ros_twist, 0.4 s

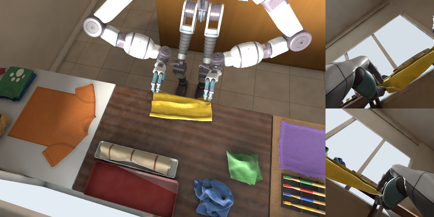R 511 -147 783, 85 -1 -53, 53 1 85, 12, tips 22 42 153, 30 75 154, 6 74 155. L 493 145 784, 85 1 -53, -53 0 -85, 11, tips 21 -41 153, 29 -73 155, 5 -73 155. Base. Camera 1101 118 1812, -42 -17 -89, -26 96 -7

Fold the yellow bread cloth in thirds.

right_twist: {linear: {x: -0.003, y: 0.001, z: 0.004}, angular: {x: 0.00, y: 0.00, z: 0.00}}
right_gripper: {position: 0.002}
right_thumb: {thumb_x: 0.000, thumb_y: 0.005, thumb_z: 0.000}
right_index: {index_x: 0.000, index_y: -0.010, index_z: 0.000}
right_middle: {middle_x: 0.000, middle_y: -0.014, middle_z: 0.000}
left_twist: {linear: {x: -0.004, y: -0.006, z: 0.000}, angular: {x: 0.00, y: 0.00, z: 0.00}}
left_gripper: {position: 0.000}
left_thumb: {thumb_x: 0.000, thumb_y: -0.015, thumb_z: -0.001}
left_index: {index_x: 0.000, index_y: 0.018, index_z: 0.001}
left_middle: {middle_x: 0.000, middle_y: 0.016, middle_z: 0.000}
cmd_vel: {linear: {x: 0.000, y: 0.000}, angular: {z: 0.000}}
